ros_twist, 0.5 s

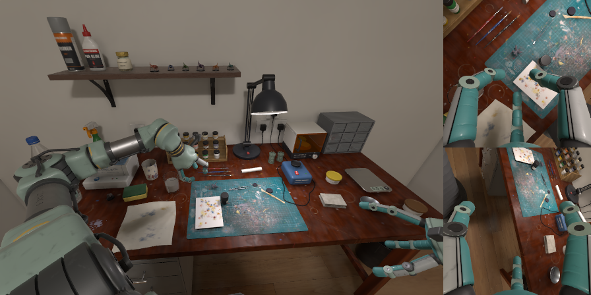R 543 -61 943, -3 75 -66, 98 14 11, 142, tips 0 -82 147, 71 41 147, -71 41 147. L 457 504 905, 46 -5 -89, 43 -86 28, 47, tips 0 32 147, 27 -15 146, -27 -15 146. Camera 93 60 1372, 64 56 -53, 65 -76 0

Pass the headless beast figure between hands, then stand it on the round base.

right_twist: {linear: {x: 0.000, y: 0.000, z: 0.000}, angular: {x: 0.00, y: 0.00, z: 0.00}}
right_gripper: {position: 0.142}
right_thumb: {thumb_x: 0.000, thumb_y: 0.000, thumb_z: 0.000}
right_index: {index_x: 0.000, index_y: 0.000, index_z: 0.000}
right_middle: {middle_x: 0.000, middle_y: 0.000, middle_z: 0.000}
left_twist: {linear: {x: 0.095, y: -0.001, z: -0.096}, angular: {x: -0.17, y: 0.20, z: 0.28}}
left_gripper: {position: 0.047}
left_thumb: {thumb_x: 0.000, thumb_y: 0.000, thumb_z: 0.000}
left_index: {index_x: 0.000, index_y: 0.000, index_z: 0.000}
left_middle: {middle_x: 0.000, middle_y: 0.000, middle_z: 0.000}
